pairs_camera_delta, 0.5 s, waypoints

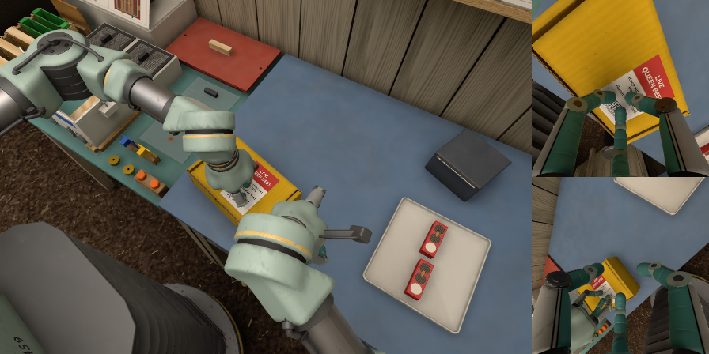R 66 78 559, 26 0 97, -44 89 12, 54, tips 0 -35 147, 30 17 146, -31 18 147. L -56 25 716, 13 40 91, 72 -67 19, 17, tips 0 17 147, 15 -7 146, -14 -8 146. Base. Camera 1524, -5 -47 -88

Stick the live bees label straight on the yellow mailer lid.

R: position x=+0 y=+0 z=+1 rotation rx=+0.0 ry=-0.2 rz=+0.1 grip=-1 thumb thumb_x=+0 thumb_y=-1 thumb_z=+0 index index_x=+0 index_y=+0 index_z=+0 middle middle_x=+0 middle_y=+0 middle_z=+0 | L: position x=-2 y=-4 z=+0 rotation rx=+0.0 ry=+0.1 rz=+0.0 grip=+28 thumb thumb_x=+0 thumb_y=+14 thumb_z=+0 index index_x=+13 index_y=-13 index_z=+3 middle middle_x=-18 middle_y=-12 middle_z=+3 | base forward=+0 left=+0 turn_left=+0.0
